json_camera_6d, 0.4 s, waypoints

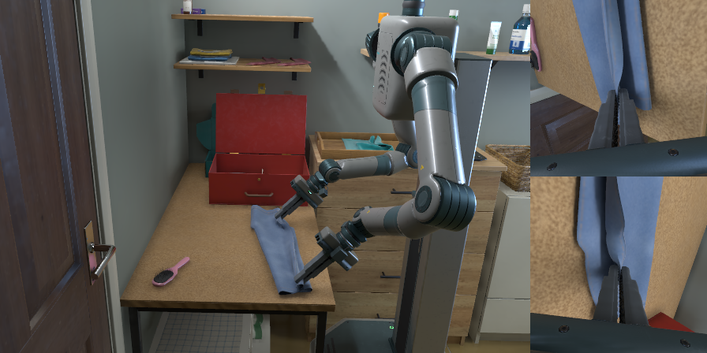R 53 151 1749, -72 66 20, -69 -66 -29, 4. L 101 299 1343, -72 67 19, 69 66 29, 4. Base. Camera 1548, 2 -94 -34
{"right": {"position": [0.053, 0.151, 1.749], "rotation": [0.064, 0.347, -0.936, -0.690, -0.662, -0.293], "gripper": 0.004}, "left": {"position": [0.101, 0.299, 1.343], "rotation": [-0.062, -0.341, 0.938, 0.692, 0.663, 0.287], "gripper": 0.004}, "base": [0.000, 0.000, 0.000]}

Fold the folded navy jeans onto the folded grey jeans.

{"right": {"position": [0.054, 0.156, 1.736], "rotation": [0.064, 0.341, -0.938, -0.690, -0.664, -0.289], "gripper": 0.002}, "left": {"position": [0.103, 0.304, 1.329], "rotation": [-0.063, -0.339, 0.939, 0.692, 0.663, 0.286], "gripper": 0.001}, "base": [0.000, 0.000, 0.000]}
